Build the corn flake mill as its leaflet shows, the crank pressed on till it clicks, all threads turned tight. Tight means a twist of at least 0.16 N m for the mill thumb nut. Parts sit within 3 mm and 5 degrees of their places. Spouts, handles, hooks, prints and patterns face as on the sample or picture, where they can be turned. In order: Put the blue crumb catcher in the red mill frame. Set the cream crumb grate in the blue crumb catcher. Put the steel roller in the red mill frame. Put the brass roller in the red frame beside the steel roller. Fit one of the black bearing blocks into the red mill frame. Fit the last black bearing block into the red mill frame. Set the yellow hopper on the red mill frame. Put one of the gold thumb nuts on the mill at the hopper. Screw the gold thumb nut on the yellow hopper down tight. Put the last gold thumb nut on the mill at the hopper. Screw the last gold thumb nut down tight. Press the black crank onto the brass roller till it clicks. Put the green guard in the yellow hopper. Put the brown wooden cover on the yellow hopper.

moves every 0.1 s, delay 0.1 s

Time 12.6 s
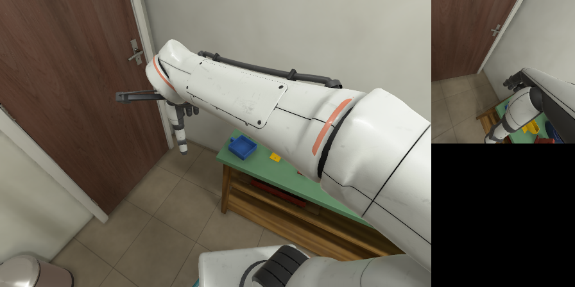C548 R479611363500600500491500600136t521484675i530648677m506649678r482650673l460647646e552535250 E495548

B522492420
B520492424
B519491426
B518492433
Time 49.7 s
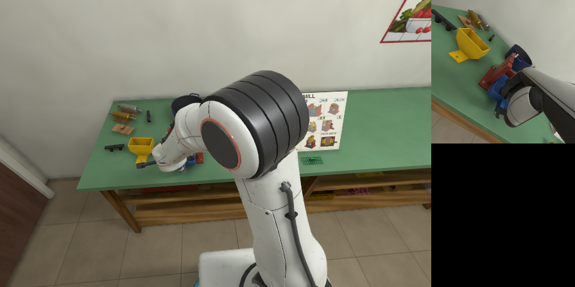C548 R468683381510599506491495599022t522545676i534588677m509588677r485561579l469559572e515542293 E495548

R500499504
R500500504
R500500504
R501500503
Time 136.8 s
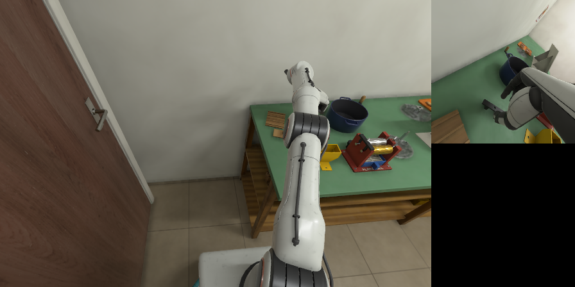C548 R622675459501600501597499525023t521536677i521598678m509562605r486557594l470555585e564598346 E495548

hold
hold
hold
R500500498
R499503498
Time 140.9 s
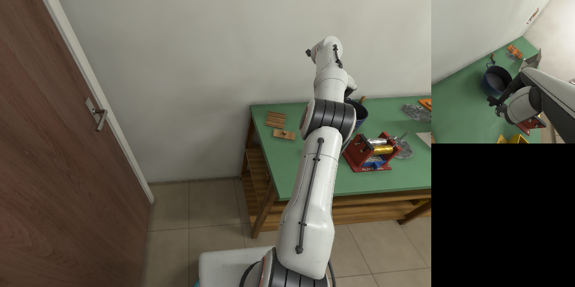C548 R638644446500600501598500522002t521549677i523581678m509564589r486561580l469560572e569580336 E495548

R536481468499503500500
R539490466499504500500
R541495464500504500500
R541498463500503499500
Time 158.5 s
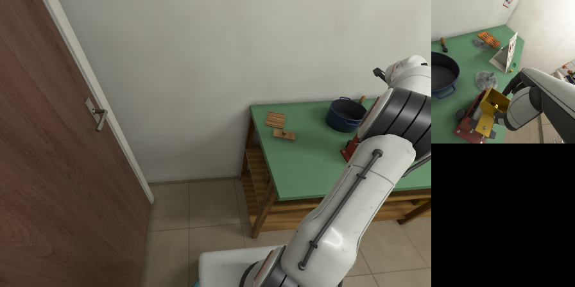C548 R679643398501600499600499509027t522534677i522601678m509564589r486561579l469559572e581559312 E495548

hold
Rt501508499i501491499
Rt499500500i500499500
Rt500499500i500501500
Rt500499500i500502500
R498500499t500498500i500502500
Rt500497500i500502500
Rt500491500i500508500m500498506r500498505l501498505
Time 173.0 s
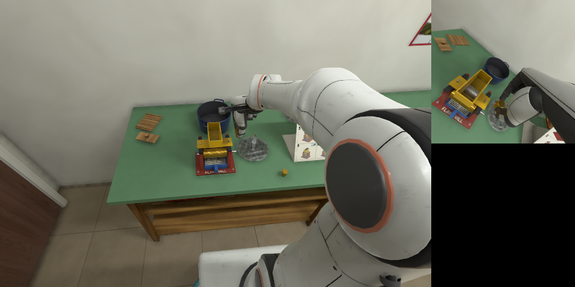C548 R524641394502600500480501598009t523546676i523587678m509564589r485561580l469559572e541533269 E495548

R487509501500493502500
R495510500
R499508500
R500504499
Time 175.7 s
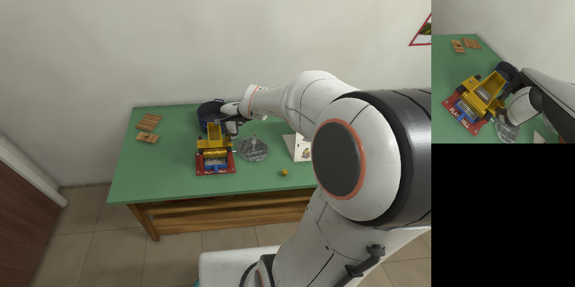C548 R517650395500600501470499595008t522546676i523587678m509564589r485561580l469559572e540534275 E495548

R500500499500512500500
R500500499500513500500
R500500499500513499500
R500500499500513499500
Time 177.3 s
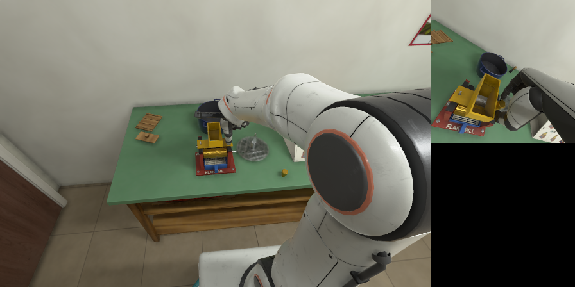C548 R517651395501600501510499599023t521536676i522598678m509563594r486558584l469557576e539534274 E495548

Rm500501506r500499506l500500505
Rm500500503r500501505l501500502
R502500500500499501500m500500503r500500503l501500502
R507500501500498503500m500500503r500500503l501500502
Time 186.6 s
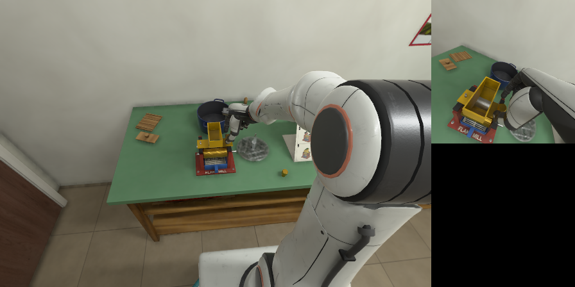C548 R518651396473596498490499600020t523539676i522600678m509562605r486557594l470555585e542534278 E495548

R529499524t498502500
R511500531t499496500
R490500524t499493501
R483499505t500493501
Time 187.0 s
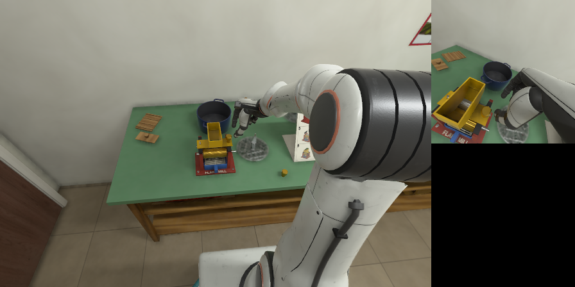C548 R524651405472596497490500599021t521539676i522600678m509562605r486557594l470555585e543536286 E495548

R487499490t500495501
R496499488
R501499493t504495501
R501500494t506494501
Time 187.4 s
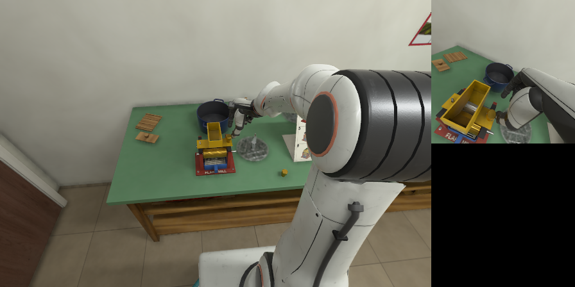C548 R521651404473596498490499599023t517537676i522600678m509562605r486557594l470555585e542536286 E495548

R499500491t506494501
R497499491t507494501
R497500493
R496500494t508498501
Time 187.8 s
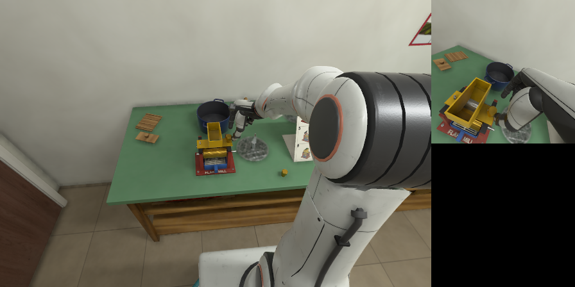C548 R521651402473596498490499599030t518530676i522600678m509562605r486557594l470555585e542535284 E495548

R495500493t508501501
R494500494t507503500
R494499495t505505500
R493499496t503507499
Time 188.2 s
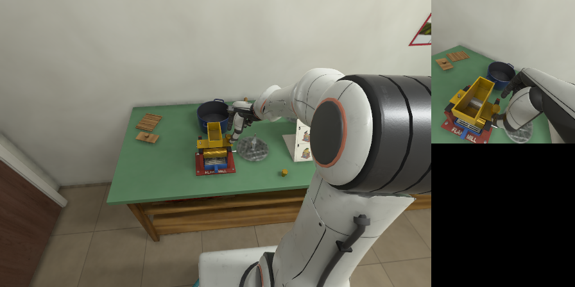C548 R519651400473596498490499599033t524527677i522600678m509562605r486557594l470555585e542535282 E495548

R492499497t502508499
R494499500t501508499
R496498502t500508499
R494498501t499508499
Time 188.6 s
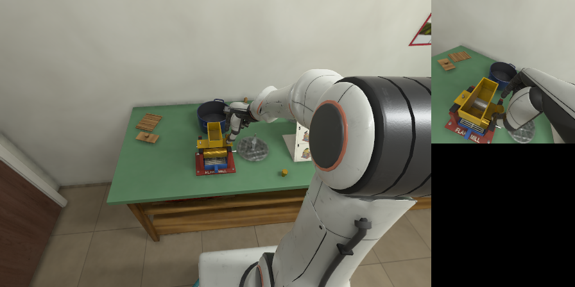C548 R517651399473596497490500599031t525529677i522600678m509562605r486557594l470555585e541535282 E495548

R493498497
R504498490t499509499
R517499487t499508499
R527499503t498504499
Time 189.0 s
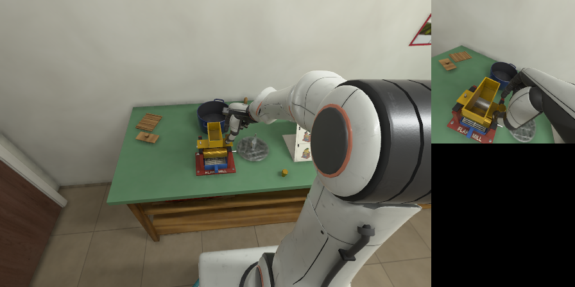C548 R517651396473596498490499600024t524536677i522600678m509562605r486557594l470555585e541535280 E495548

R528499524t498498500
R510500531t499495500
R490500524
R483499506
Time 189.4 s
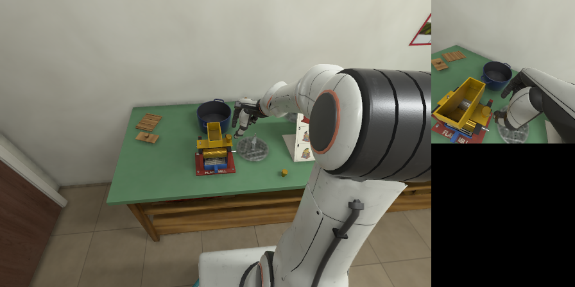C548 R523651406472596497490500599025t522534676i522600678m509562605r486557594l470555585e543537288 E495548

R488499490
R496499488
R501499492t503494502
R501500492t505492502
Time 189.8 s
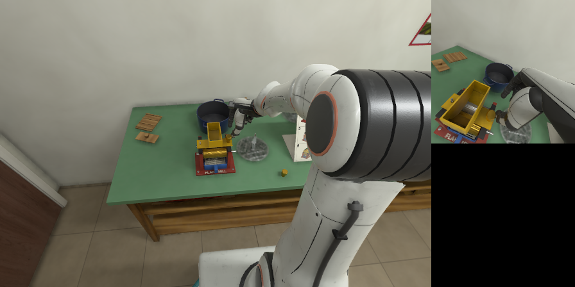C548 R521651404473596498490499599021t518539675i522600678m509562605r486557594l470555585e542536286 E495548

R498500490t505491502
R497500491t505490502
R497500492t506489502
R495500491t507488502
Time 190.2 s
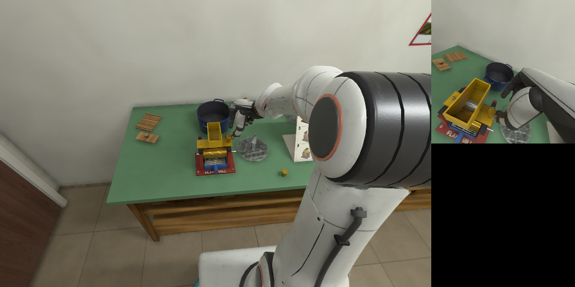C548 R521651402473596498490499599021t518538676i522600678m509562605r486557594l470555585e542536284 E495548

R494500490t508486502
R493500490t509485502
R491501491t511485502
R490501494t510492501
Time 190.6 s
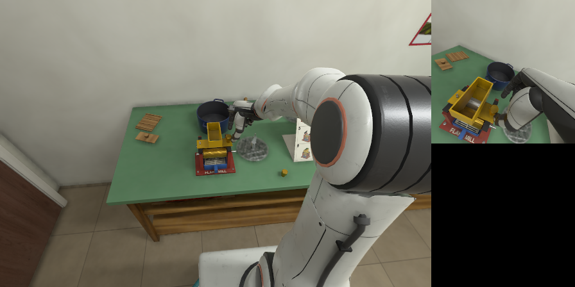C548 R520651400473596498490499599033t522526677i522600678m509562605r486557594l470555585e542535282 E495548

R492500497t501501500
R495499499t495507499
R497499501t494509499
R495499499
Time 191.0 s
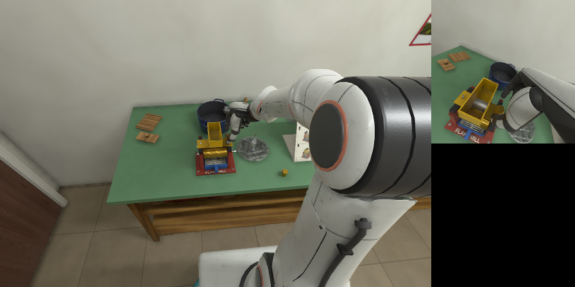C548 R517651399473596498490500600033t524527677i522600678m509562605r486557594l470555585e541535281 E495548

R492499497500499500500t498507499
R494499496500497500500t499507499
R498499496500495501500t500506499
R501498494500491501500
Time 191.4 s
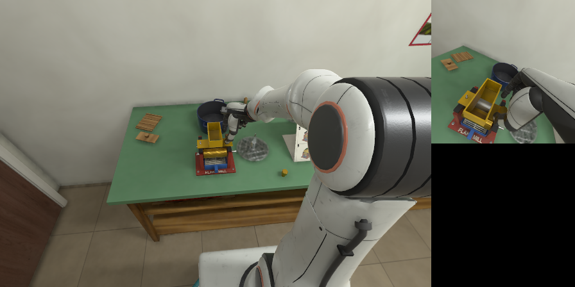C548 R514651398473596497487500599027t521532676i522600678m509562605r486557594l470555585e541535281 E495548

R502498492500487500500t500503500
R502499495500491500500t500500501
Rt500498500
Rt500498500
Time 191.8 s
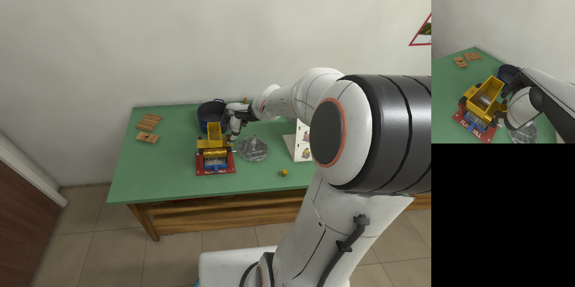C548 R515651396474596493474499597025t521535677i522600678m509562605r486557594l470555585e542535282 E495548

hold
hold
hold
R501500498
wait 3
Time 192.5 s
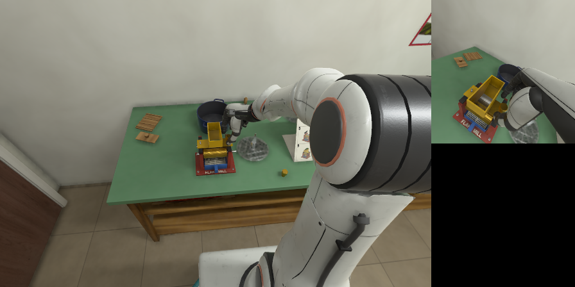C548 R515651395473596493474500597026t521533676i522600678m509562605r486557594l470555585e542535282 E495548

R503499498500493500500
R505499497500485500500
R506499499500483500500
R506500501500485500500t500502500i500498500
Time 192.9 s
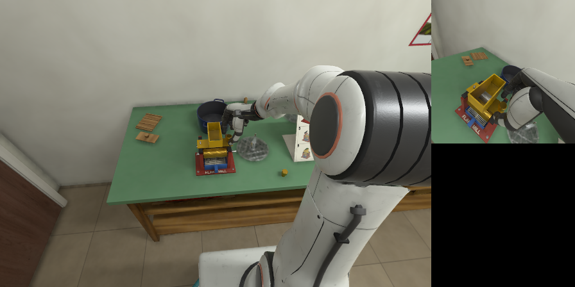C548 R516651395475596490461500592026t521533676i522600678m509562605r486557594l470555585e543536285 E495548

R505500501500489501500
R503499501500493501500t501507499i501493499m500500498r500500497l500501498
R502499500500496500500t500499500i499500500m500500501r499500500l501500500
Rt500504499i500495499m500500499r500500499l500500499
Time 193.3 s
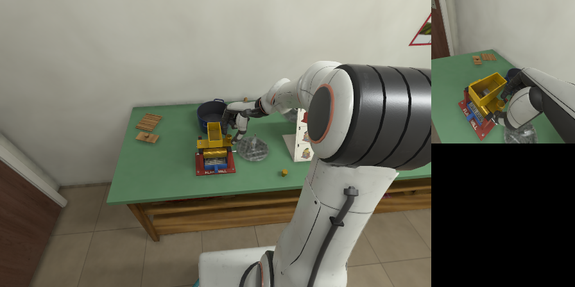C548 R518651395477596486447499585020t522538676i522596677m509561604r486557593l470556584e544537291 E495548

Rt499498501i499501501m500500502r500500501l500500501
Rt500503500i500497500m500501500
Rt501509498i501491498m500500496r500501496l501501497
Rt500498500i500501500m500500501r500500501l501500500
Rt499499501i499500501
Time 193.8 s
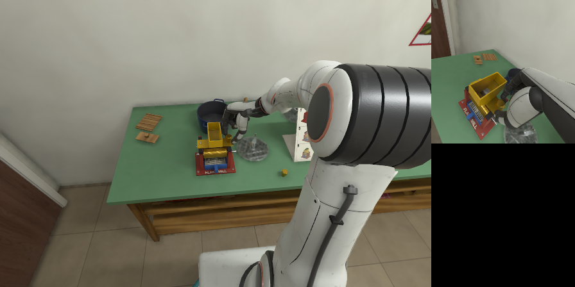C548 R518651395477596486447500585012t522542675i522591677m509562602r486557591l470556582e544537291 E495548

R499498500t499502501i499497501l500499502
R499498500499501500500t500510500i500489500
R499498499t500511500i501488500
Rt500502499i500498499m500501499r500500499
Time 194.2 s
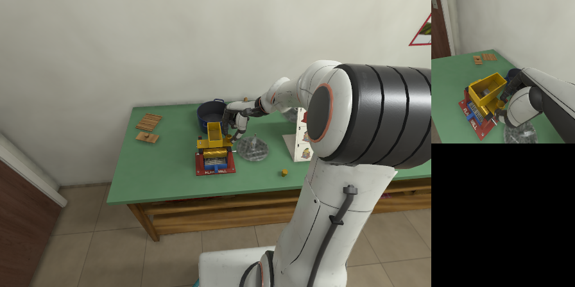C548 R518651395477596485448500585009t521543677i522587678m509561606r486557594l470555584e544537291 E495548

Rt502515495i502487494m500500496r500501497l500501498
Rt504529489i505473488m500499495r500500496l501501496
Rt505535486i506468486m500500495r500500496
Rm500500495r500500496l501501496
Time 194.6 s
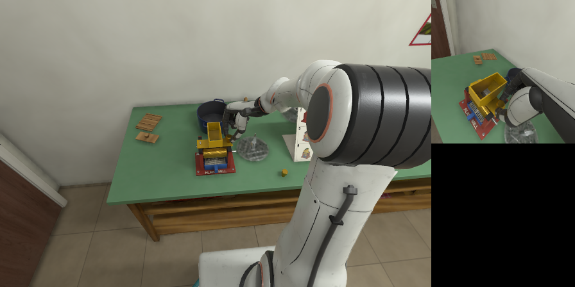C548 R518651395477596485448501585007t521545676i522586677m509562602r486557591l470556582e544537291 E495548

Rt505535486i506467486m500500495r500500496l501501497
R500498500500501501500m500500496r500500496l501501497
R500498499500508501500m500500496r500501496l500501497
R500498499500516500500m500500496r500501496l500501497
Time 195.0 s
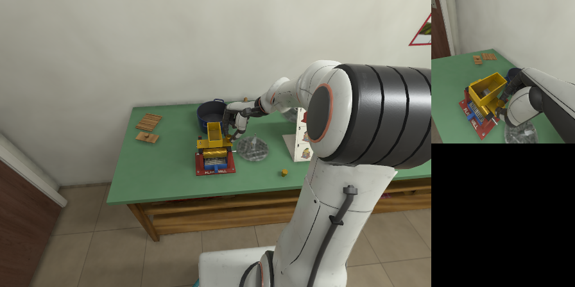C548 R518651395476596485448500585006t521546676i522586677m510562596r486557587l470557578e544537291 E495548

R501498498501519499500m500500496r499501496l500501497
R501498498501520500500m500501496r499501497l500501497
R501498499501520500500
R501498499501520499500t509534487m500502498r500502498l500501498
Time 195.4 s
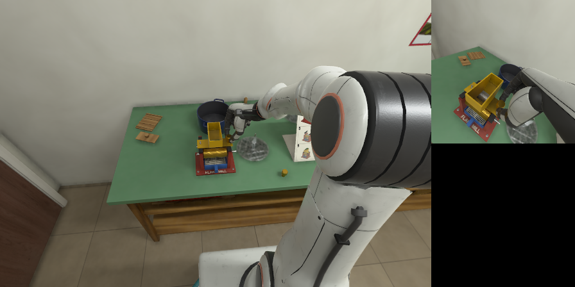C548 R518651395472596493475500597006t517547675i523586677m510563591r486558581l469559574e542535281 E495548

R501498499500520499500
R501499498500519499500
R501499499501516499500t511534487r499502499
R501499499501513499500
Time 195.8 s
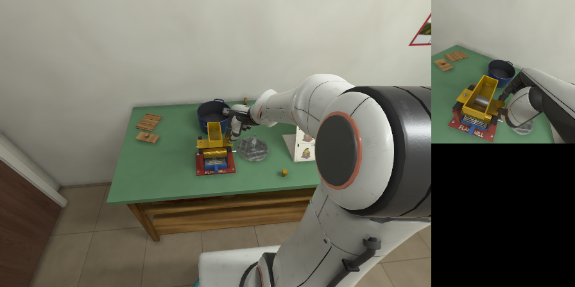C548 R518651395472596500503501600007t516547675i523586677m510564589r486560580l469560572e541534274 E495548

R502499499500511500500t512531489i504470488
R502499499500510500500t513534487i505467485
R502499499500510499500i506467486
R501499499500510499500
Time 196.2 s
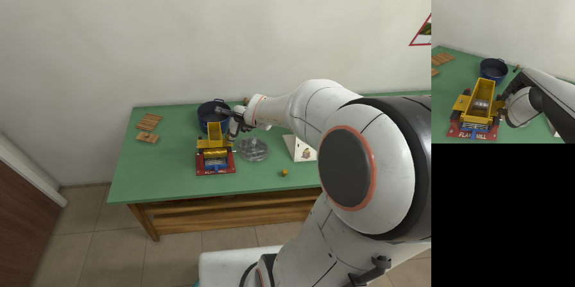C548 R518651395472596504517501598007t516547675i523586677m510564589r485561579l469560572e541533272 E495548

R501499499501510500500t513534487i503466485
R501499499501509500500
R502498500500506500500t516534487
R502498500500503500500
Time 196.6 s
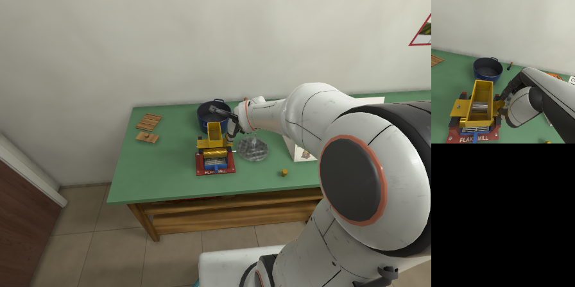C548 R518651395473596508530500595006t515547675i525586678m510564589r485561579l469560572e540533271 E495548

hold
Rt518534487
hold
hold
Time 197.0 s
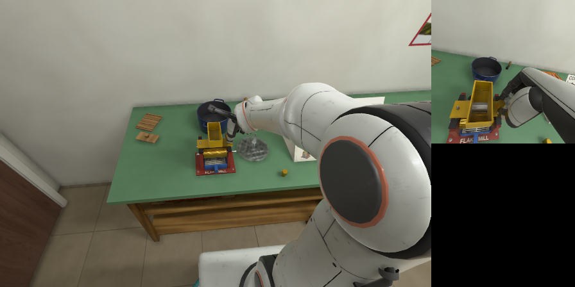C548 R518651394474596509532500595006t515547675i525586678m510564589r485561579l469560572e540533271 E495548

Rt512521494i501479492
Rt502504499i500496499
Rt500499500i500501500
Rt500499500i500501500
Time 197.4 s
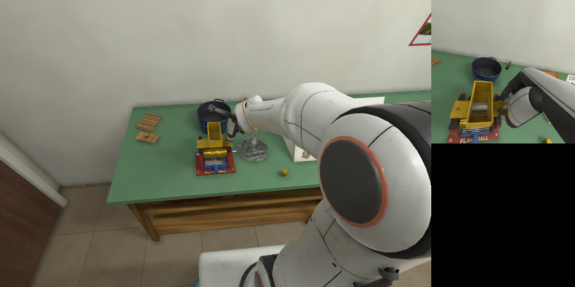C548 R518651395474596509532500595009t514545675i525587678m510564589r485561579l469560572e540533271 E495548

Rt501499500i500502500
Rt501499500i500502500
Rt503492500i499508500m500499505r500498503l501498503
Rt506490501i498507500m499499508r500499505l500498505
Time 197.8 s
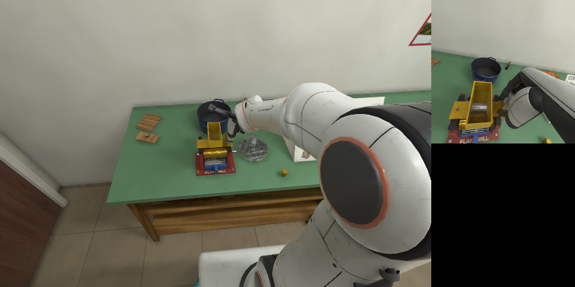C548 R518651395474596509533500595014t515542675i525591678m510564590r485560580l469559573e540533271 E495548

Rt505493501i497506500m499499508r501496506l501497508
Rm499500508r500498508l500499505
Rm500499507r500500505l500500504
Rt501501500m500498505r500501505l501500502
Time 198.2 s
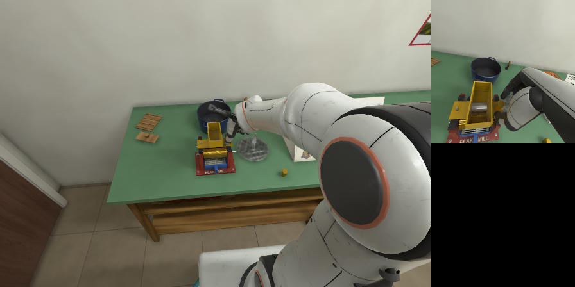C548 R518651395474596509533500595023t520535676i522597678m509562601r486558589l469557580e540533271 E495548

Ri499500500m500500503r500500503l501500502
Rm500500502r500500503l501500502
Rr500499502l500500502
Rr500499502l500499502
hold
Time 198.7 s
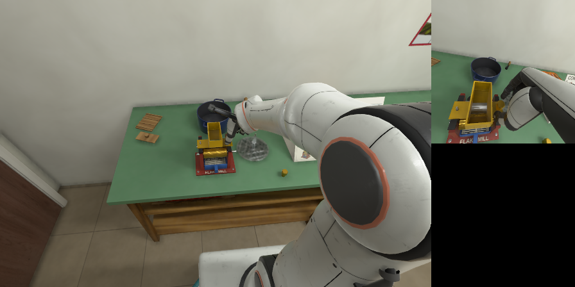C548 R518651395474596509533500594022t521536676i522597678m509561605r486557594l469556584e540533271 E495548

Rl501499501
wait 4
R500500499500497500500
R500500500500493500500
R501500501500491500500
R501499501500491500500
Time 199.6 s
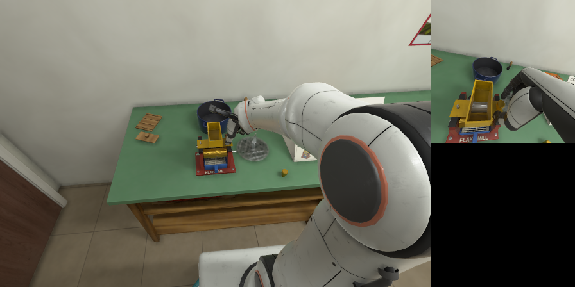C548 R518651395473596508528500596022t521536676i522597678m509561605r486557594l470556584e540533271 E495548

R501499500500490500500
R500499500500490500500
R500500500500490501500
R500499500500488501500
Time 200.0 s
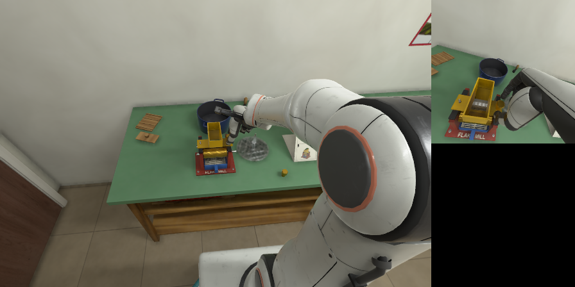C548 R518651395473596503514500599022t521536676i522597678m509561605r486557594l470556584e541534273 E495548

R501499501500485500500t501501501i500498500
R500499501501483500500t500507500i500492500
R500499501501484501500t500511500i500488500
R500499500500490501500t500512500i501488500
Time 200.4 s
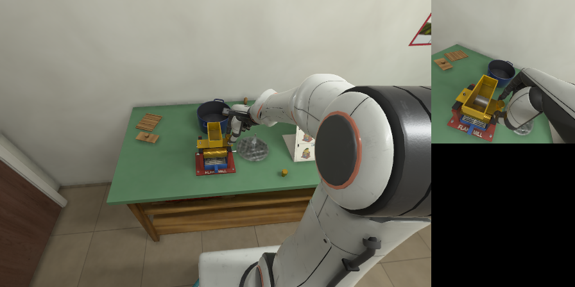C548 R518651395473596497490500599016t521540677i522593678m509561605r486557594l470556584e542534278 E495548

Rt500507500i500494500
Rt500501499
Rt501513495i502486495m500500499r500501498l500500499
Rt503527490i505473489m500500496r500500496l501500496
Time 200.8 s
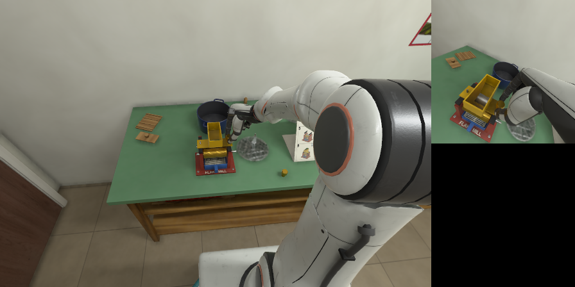C548 R518651395472596495484500599009t521543677i522587679m509561605r486557594l470556584e542535280 E495548

Rt504538485i507463483m500500495r500500496
Rm500500495r500500496l501501496
Rm500500495r500500496l501501496
R501498499500506500500m500500496r500500496
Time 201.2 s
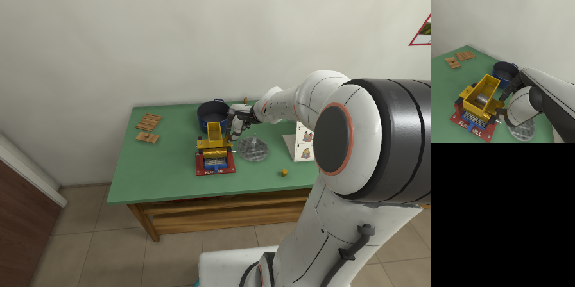C548 R518651395472596495484500599007t521545676i523585678m509562599r486557589l470556580e542535279 E495548

R501499498500513500500m500500496r500501496l500501497
R501499498500515499500m500500496r500501496l500501497
R501499498500515499500
R501499498500514499500t508536486m500500496r499501496l500501497
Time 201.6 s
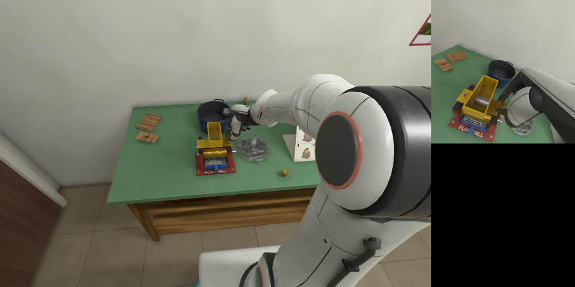C548 R518651395472596499499501600006t519546676i523585678m509562595r486558584l470557576e541534276 E495548

R502499498501512500500
R502499498501510500500m500501497r499502498l500501498
R502499498500510499500
R502499498500510499500t513535487m500502498r500502499l500501499
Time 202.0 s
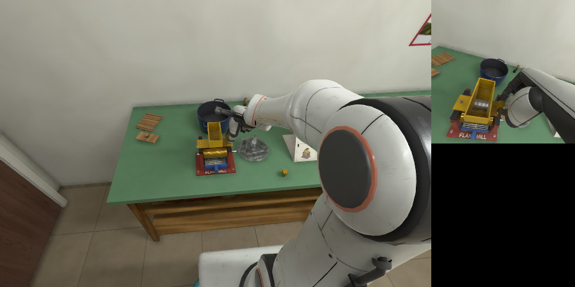C548 R518651395472596505517500599006t516546675i524585678m509562591r486558581l469559573e541533272 E495548

R503499498500510500500
R503499498500509500500
R503499499500507499500t515535487r499501499
hold
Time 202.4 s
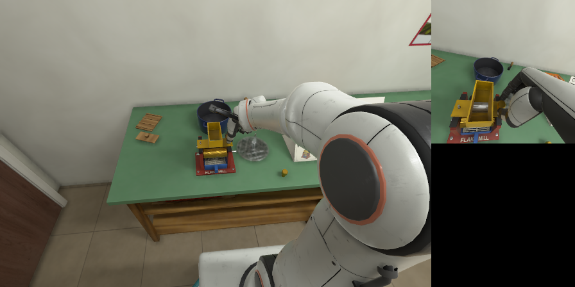C548 R517651395473596508530501595007t515547675i524585678m509564589r486560580l469560572e540533271 E495548

Rt517535487
hold
hold
Rt511522494i502477492
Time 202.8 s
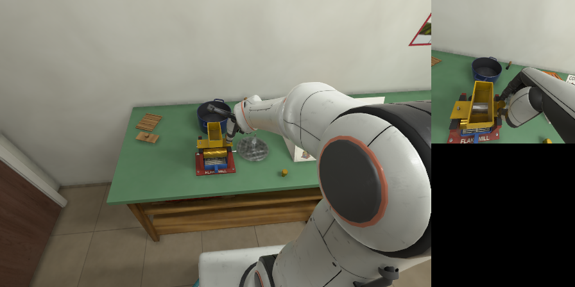C548 R517651395474596508532500595007t515547675i524585678m509564589r485561580l469560572e540533271 E495548

Rt502504499i500496499
Rt500499500i500501500
Rt500499500i500501500
Rt501498500i500502500
hold
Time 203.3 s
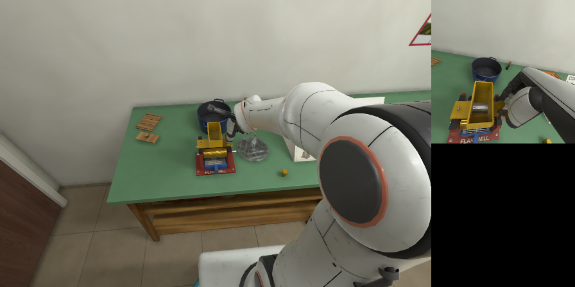C548 R518651395474596509532500595010t514544675i524588679m509564589r485561580l469560572e540533271 E495548

Rt502493500i499508499m500498504r500499502l501498503
Rt504491501i498509499m500498510r500499505l500498505
Rt505494501m500497511r500498505l501497508
Rm500499510r500498509l500499505
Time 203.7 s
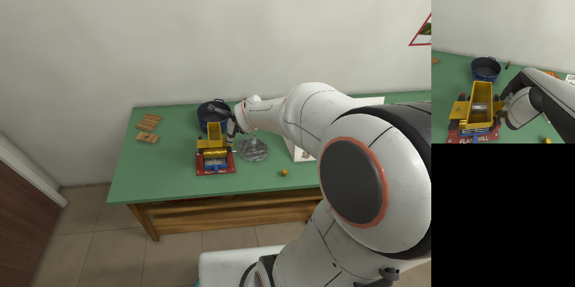C548 R518651395474596509533500594021t518537676i523596678m509562596r485559583l469558576e540533271 E495548

Ri499500500m499500507r500500505l500501504
Rt501500500m499500503r500501505l501500502
Rm500501502r500500503l501500502
Rr500498504l501500502
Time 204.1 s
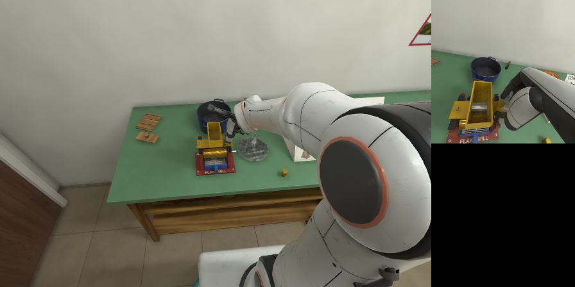C548 R518651395474596509533500594022t520536676i522598678m509561604r486559590l469557581e540533271 E495548

Rr500499502l501500502
Rr500499501
Rl501499501
hold
Rl500499501
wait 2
R501497499
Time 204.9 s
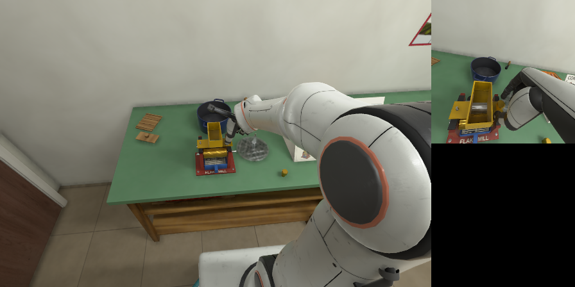C548 R518651395474596509533500594022t521536676i521597678m509562605r486557594l469556584e540533271 E495548

R501494499
R503487500
R506481500
R512477499500499500500
